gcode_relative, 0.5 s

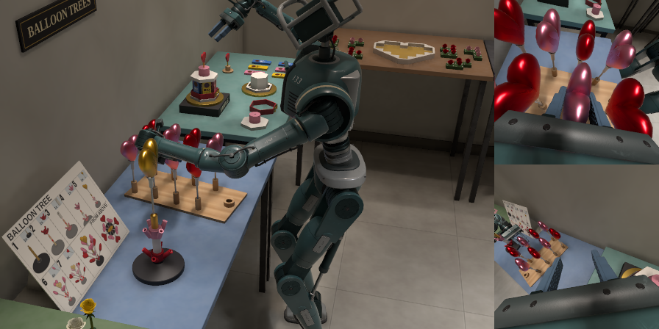R 404 -424 485, 72 32 -62, 41 -91 0, 55. L 542 55 204, -31 -67 -67, -91 42 0, 38. Base. Camera 325 1820 1217, -2 -86 -51, -100 2 1

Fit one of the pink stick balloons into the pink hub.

T2 G91 G1 X3.1 Y5.5 Z74.9 A-0.2 B0.9 C2.6 S35.7
